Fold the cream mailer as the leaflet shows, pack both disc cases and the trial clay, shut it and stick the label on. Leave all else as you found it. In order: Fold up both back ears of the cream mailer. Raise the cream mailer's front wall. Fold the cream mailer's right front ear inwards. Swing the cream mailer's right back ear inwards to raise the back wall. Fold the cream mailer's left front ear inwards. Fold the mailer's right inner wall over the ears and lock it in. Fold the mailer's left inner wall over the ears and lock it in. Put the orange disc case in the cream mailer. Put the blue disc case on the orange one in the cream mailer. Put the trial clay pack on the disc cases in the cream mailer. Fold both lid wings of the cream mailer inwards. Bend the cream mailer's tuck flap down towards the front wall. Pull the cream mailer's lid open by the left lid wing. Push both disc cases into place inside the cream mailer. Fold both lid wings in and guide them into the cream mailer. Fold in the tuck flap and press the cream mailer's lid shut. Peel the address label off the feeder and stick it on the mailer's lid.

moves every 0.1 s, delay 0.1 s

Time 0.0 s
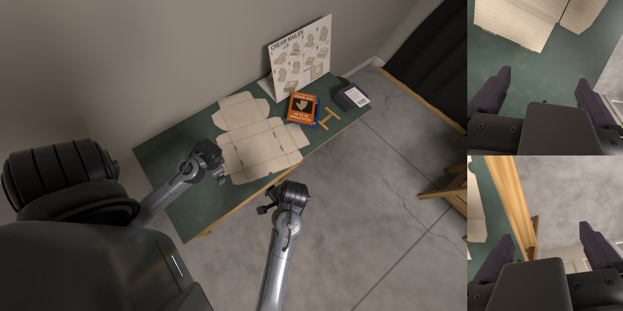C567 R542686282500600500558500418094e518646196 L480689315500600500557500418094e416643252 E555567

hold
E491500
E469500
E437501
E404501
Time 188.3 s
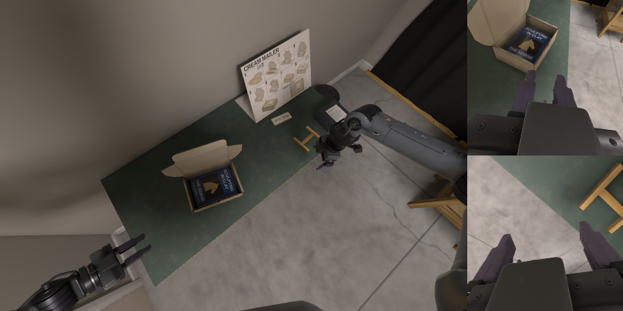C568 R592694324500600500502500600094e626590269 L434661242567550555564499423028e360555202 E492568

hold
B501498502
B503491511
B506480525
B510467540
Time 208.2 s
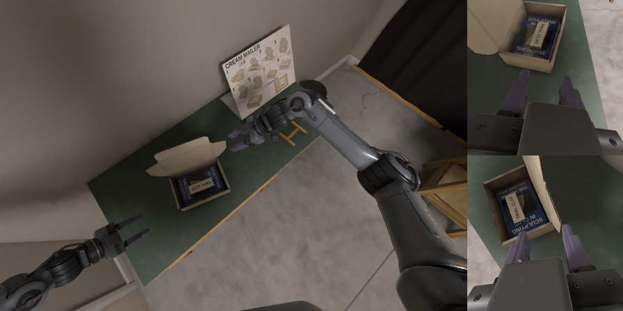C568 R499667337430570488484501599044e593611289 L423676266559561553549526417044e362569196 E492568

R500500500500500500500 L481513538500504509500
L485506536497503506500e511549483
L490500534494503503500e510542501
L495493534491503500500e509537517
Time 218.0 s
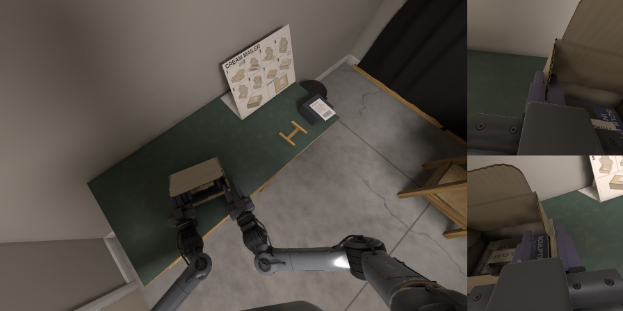C568 R498684300455515588589502545040e596644242 L441690294456506590590497544006e435647181 E492568

R519469503488486495500
R518469503489485495500 L501502500
R517468502490485495500
R517467502490485495500
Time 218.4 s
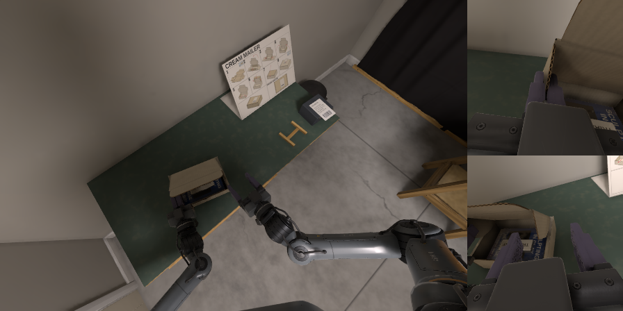C568 R507671301440534573578504562070e620626252 L441690294456506590590497544006e435647181 E492568

R515468502490484495500
R515469501491484495500
R513469501492484496500
R512470501493483495500
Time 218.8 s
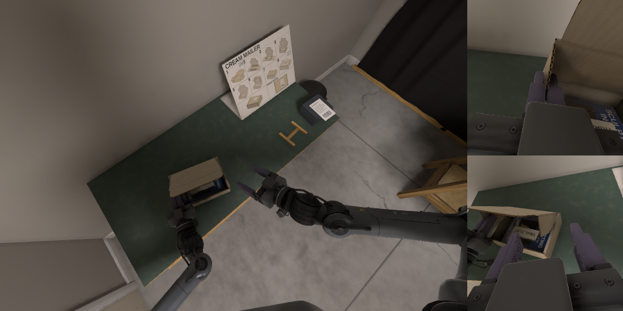C567 R512657297430548554564508576070e633601251 L439690292459506591591497542006e430647179 E492568

R510472502494482494500
R507473502495482494500
R504475502496482494500e499478513
R500478502498482494500
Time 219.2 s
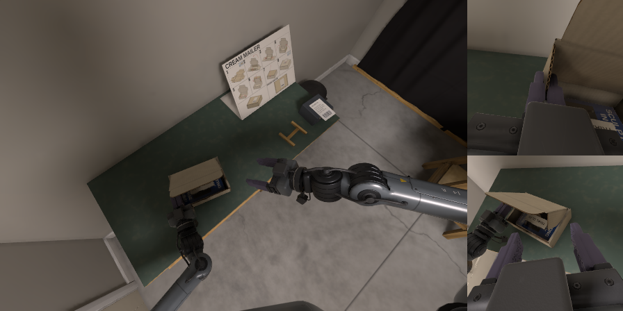C568 R518644301423557528541511591070e642585259 L441690294456506590590497544006e435647181 E492568

R495481503501483493500
R491485502503484492500
R487490502505485491500
R482494502508486491500
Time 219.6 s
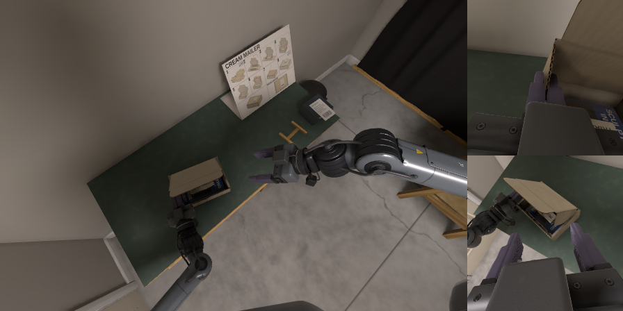C568 R516635302426567508515505599070e636580271 L441690294456506590590497544006e435647181 E492568

R479499502509487490500
R476503502510488490500
R474507502511490489500
R472509501512491488500e458495536
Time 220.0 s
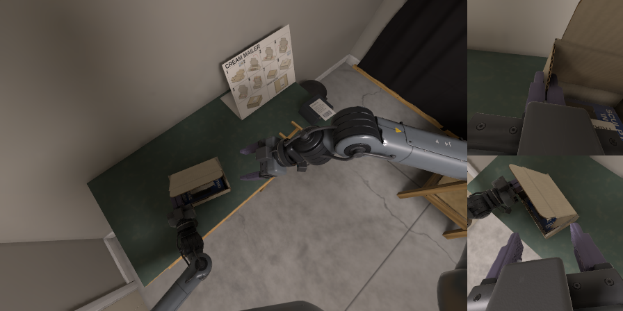C568 R508634303434575504497492600070e626580282 L441690294456506590590497544006e435647181 E492568

R470510502513493488500
R470512502513494488500
R468514502513495488500
R467515502513496487500
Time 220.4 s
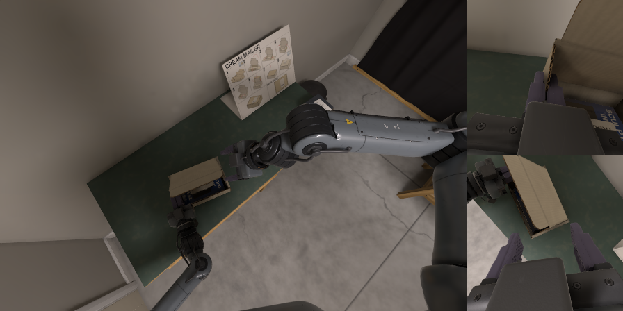C568 R493640303449585514480473594070e598579300 L441690294456506590590497544006e435647181 E492568

R466517502513498487500
R465517503513499487500e427489515
R464518502513499487500e421478508
R464517502513500487500e416467500
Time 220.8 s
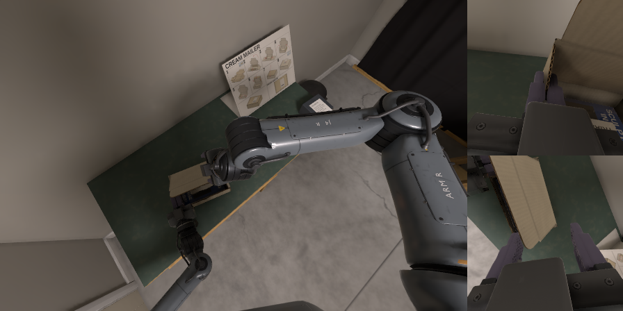C568 R477648304466589530470459586070e566573306 L441690294456506590590497544006e435647181 E492568

R469515501512502489500e421467491
R475512501510502492500e438481487
R486506500505501496500e468494491
R496502499
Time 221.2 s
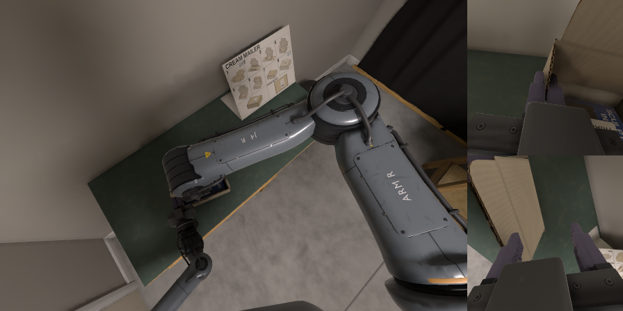C567 R464654303479587545468450581070e540565298 L439690292459506591591497542006e430647179 E492568

R500500500500500500500
hold
R500501499
R503505496
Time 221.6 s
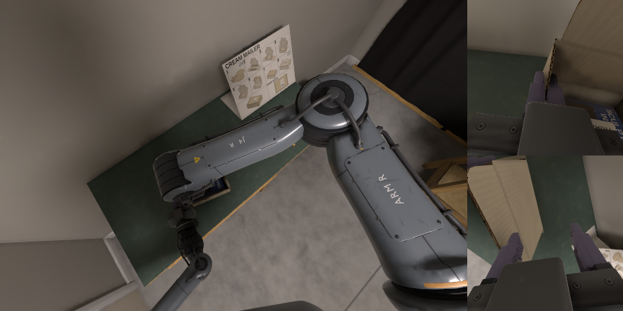C568 R464654305479586546465450579070e540564301 L441690294456506590590497544006e435647181 E492568

R506509493499499499500
R507514490498499498500
R507518488497499498500
R505521488495499498500
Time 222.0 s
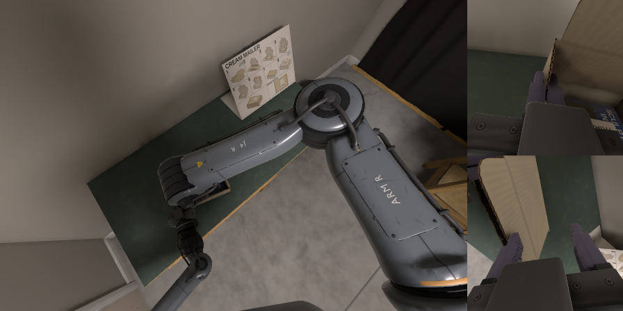C568 R467659302481588544464452580070e540567301 L441690294456506590590497544006e435647181 E492568

R504524491493500497500
R503526495493500497500
R501527498494500497500
R499527503496500498500
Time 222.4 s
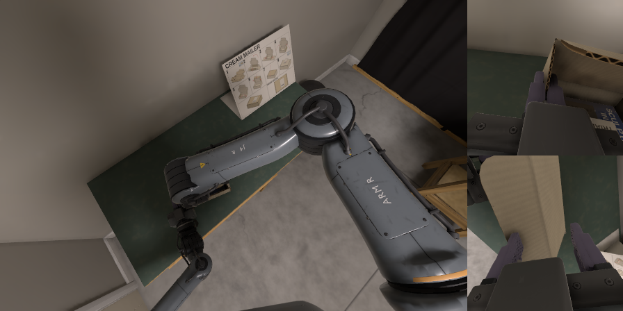C568 R468668298484593534461462584070e540573301 L441690294456506590590497544006e435647181 E492568

R498525506498500499500e496512497 L501500501499500499523
R497520507499501500500
R497515507
R499506502
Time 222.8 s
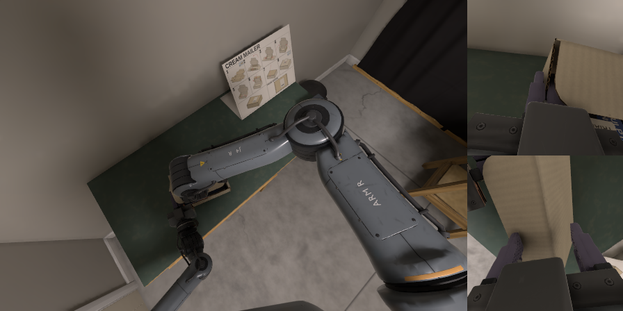C568 R467678300486594531461466586070e539579300 L441690294456507590590496544010e435647181 E492568

R501499498 L500500500
R502495496
R502494496 L501500497
R502496497 L506499489500501501500
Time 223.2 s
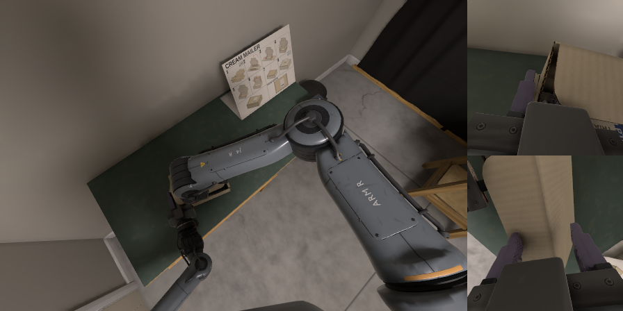C568 R468677299486594531461466586070e539578300 L441690294456507590590496544029e435647181 E492568

L510498480
L512496473498501501500
L513493473497502500470
L507485486494505499500
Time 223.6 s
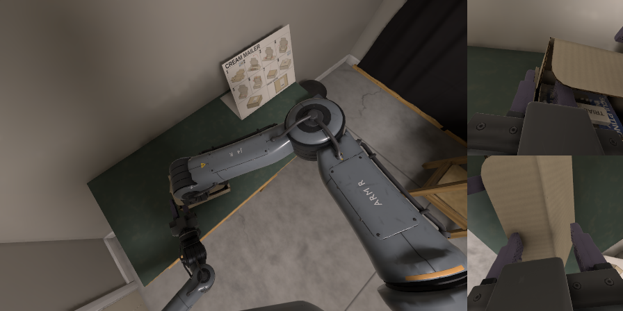C568 R468676298486594531461466586070e540578301 L446689284458509590591498542029e435646175 E492568

L499477504491507497500
L492471517488509496500e456488500
L490465524488511494500e451486507
L486462525488511494500e450483511
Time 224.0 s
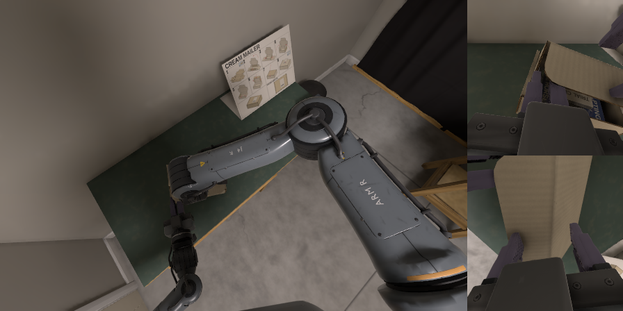C568 R468675298485594530462466586070e540577301 L445677288472528592596499529000e417639171 E492568

L489464524488513494500
L492467524489514494500
L493469523489514495500
L494473521489514496500
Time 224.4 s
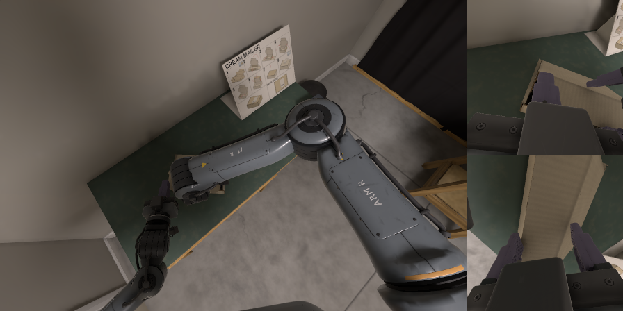C567 R466676296487594531464466587070e538578296 L439663297496546589600495507000e389629179 E492568

L495476520490514497500e442450537
L496480519491514497500e447443542
L496483519491514498500e458444543
L495487518490515499500e475458538
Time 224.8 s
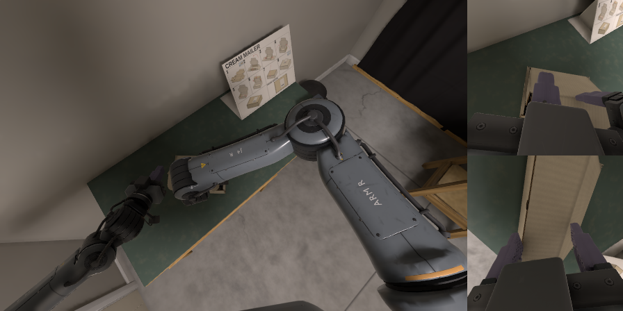C568 R468676298486594531461466586070e540578300 L439653307513558581599492490000e372606197 E492568

L496491518489516500500e488477531
L498495518489516501500
L500498518490516502500
L502503516491517504500
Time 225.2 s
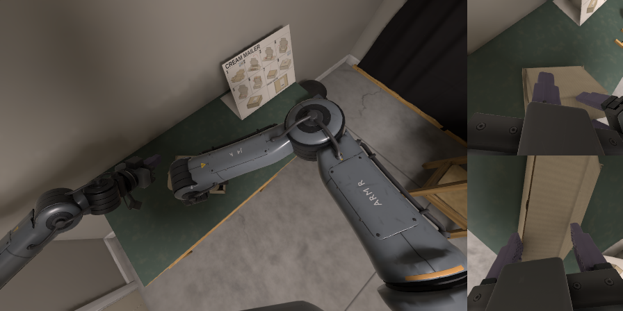C567 R466676296487594532464466587070e538578296 L436650312529568567595491469000e365601207 E492568

L504508515492517505500
L505513514493516507500
L506517513493516508500
L507520513493516509500
